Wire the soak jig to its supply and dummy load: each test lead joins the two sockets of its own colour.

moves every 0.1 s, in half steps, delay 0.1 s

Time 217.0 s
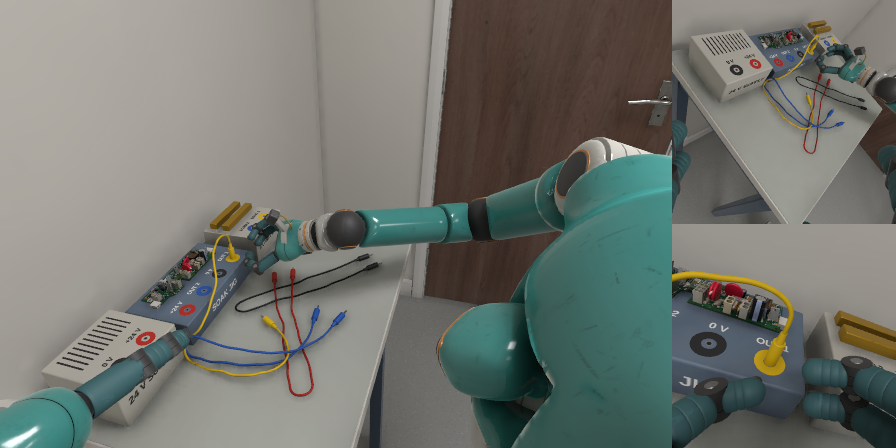C531 R448625434415542531511457589021t500480630i512519630m488519630e569612437 L448575305489559580580457543126t500575645i512426647m488426647e488587211

R527500506529458439500
R527498506529456442500
R527500506526452445500
R529498506523450445500
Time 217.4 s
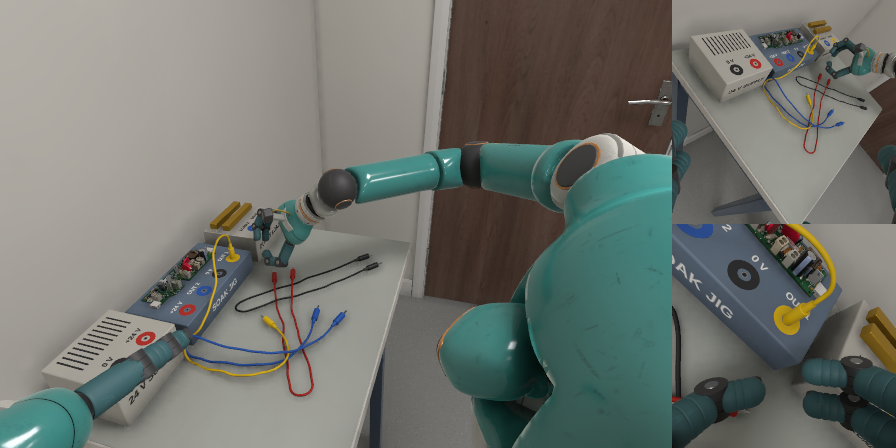C531 R454626435432570520462443573021t500480630i512519630m488519630e565587449 L449575305489559580580457543126t500575645i512426647m488426647e488587211

R529498506520448444500
R528498504517446444500
R527498506513444445500
R527498506509442447500
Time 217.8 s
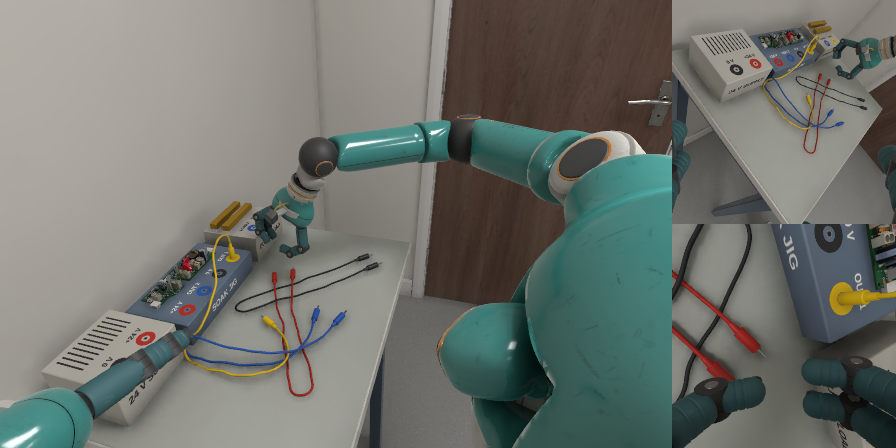C531 R461626436459591510419459541021t500480630i512519630m488519630e558574451 L449575305489559580580457543126t500575645i512426647m488426647e488587211

R525502507503444449500
R522506507500446452500
R518512508496458463500
R514518506496474477500
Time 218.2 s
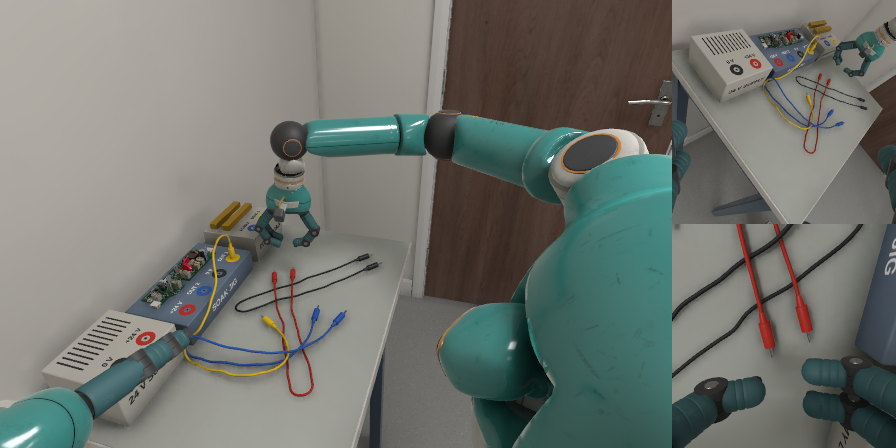C531 R467627438492600502400492503021t500480630i512519630m488519630e547570447 L449575305489559580580457543126t500575645i512426647m488426647e488587211

R508514503498488489500
hold
R500502500
hold
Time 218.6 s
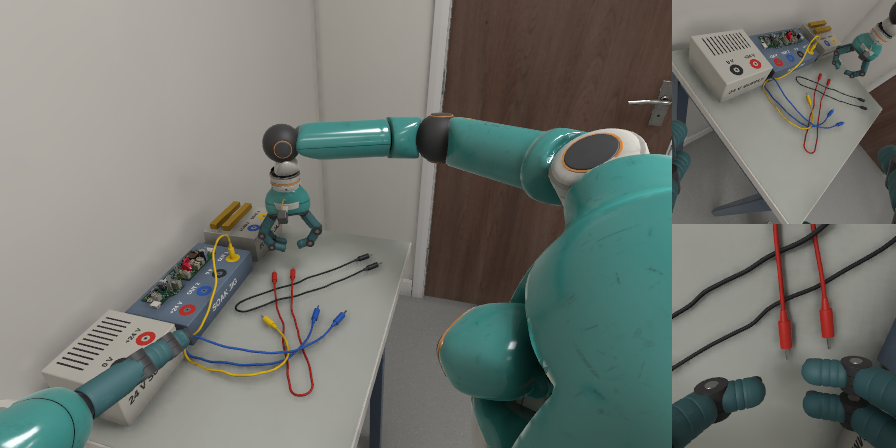C531 R469629438500600500400500494021t500480630i512519630m488519630e543571445 L449575305489559580580457543126t500575645i512426647m488426647e488587211

hold
hold
R501510489500500503500
R500522479500498506500
R501532475500496508500
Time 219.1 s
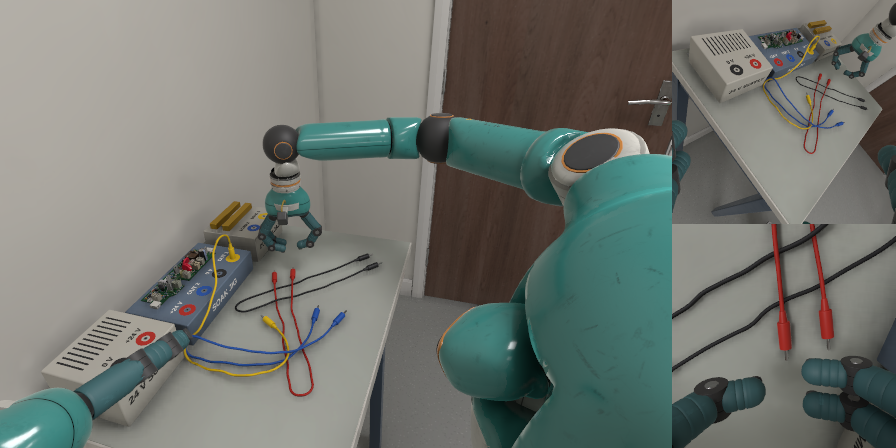C531 R469630437499600500400499495021t500480630i512519630m488519630e544571446 L448575305489559580580457543126t500575645i512426647m488426647e488587211

R503538476499494511500
R502542485500496508500
R501542489
R497534494500500503500
